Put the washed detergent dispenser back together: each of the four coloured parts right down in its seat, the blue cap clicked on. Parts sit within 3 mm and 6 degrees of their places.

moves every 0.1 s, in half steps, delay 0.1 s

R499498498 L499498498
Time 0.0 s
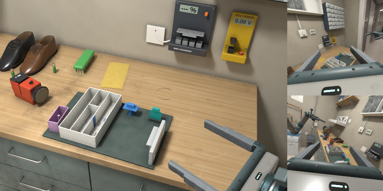C539 R528625362426507567565482574128e566690270 L398610409589507545545497411128e321679341

B505500500
B517500500
B532500500
B544500500
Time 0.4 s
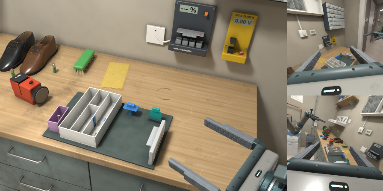C539 R529624365426507567565482574128e566690273 L398609411589507545545498411128e321679344

B549500500
B545500500
B533500500
R497494484 B516500500
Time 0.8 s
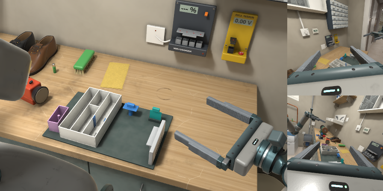C539 R534625388426507567565483574128e572690294 L404611434589507544545497411128e326679365

hold
L497494484
hold
hold
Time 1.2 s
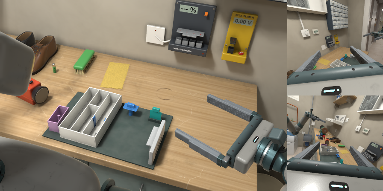C539 R534624385426507567565482574128e572690294 L403609431589507545545498411128e326679365

hold
hold
hold
hold
